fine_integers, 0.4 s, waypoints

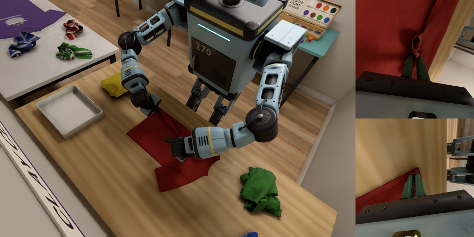R 345 -106 26, -56 -1 -83, -83 -1 56, 6. L 402 196 28, -56 -1 -83, -83 0 56, 11. Base. Camera 835 406 844, -50 -38 -78, -69 72 10
34507,-10618,2623,18923,-18697,-5729,593,40223,19570,2822,18812,-18788,-5627,1108,0,0,0

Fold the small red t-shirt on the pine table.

34583,-10650,3236,19655,-19399,-4813,3609,40400,19607,3425,19554,-19442,-4658,3549,1,16,0
